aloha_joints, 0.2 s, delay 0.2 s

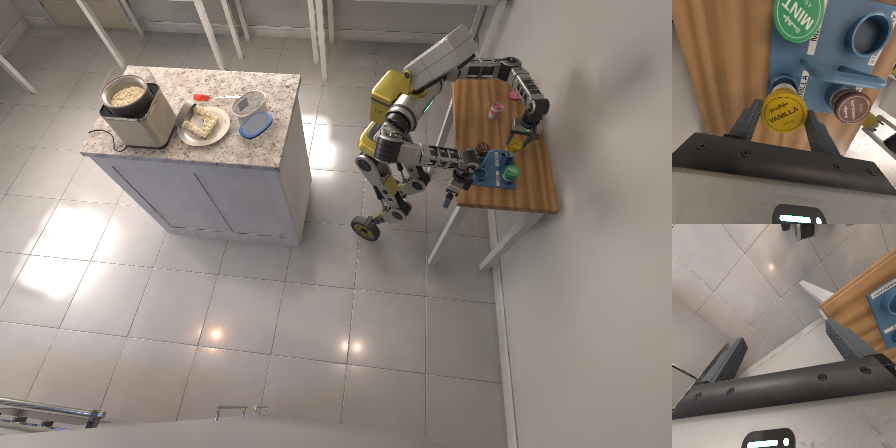R joints -22 134 27 115 126 -72 38, 377 -273 1013, 0 0 -100, 0 100 0, 110. L joints 92 33 -80 87 -89 101 -16, 493 149 966, 0 0 -100, -94 -34 0, 60. Torso joints 355. Base. Camera 445 -1120 2204, -28 36 -89, 83 56 -4
[1.597, 0.570, -1.394, 1.514, -1.561, 1.763, -0.277, 0.54, -0.393, 2.338, 0.465, 2.002, 2.206, -1.258, 0.660, 1.00, 0.355, 0.000, 0.000, 0.000]

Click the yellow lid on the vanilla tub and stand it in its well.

[1.525, 0.586, -1.425, 1.541, -1.614, 1.690, -0.274, 0.42, -0.392, 2.338, 0.464, 2.002, 2.205, -1.258, 0.660, 1.00, 0.355, 0.000, 0.000, 0.000]
